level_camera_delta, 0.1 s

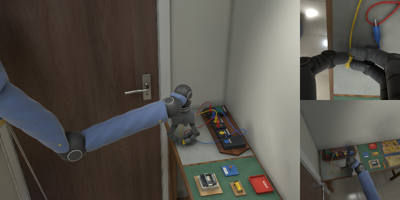R 112 1074 1310, 2 100 1, 98 -2 18, 0, tips 0 -13 158, 15 9 160, -15 10 160. Base. Camera 1092, -2 54 84, 100 4 0

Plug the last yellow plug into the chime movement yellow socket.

R505466501505509489499t500515490i500487492m500486492 B500500500
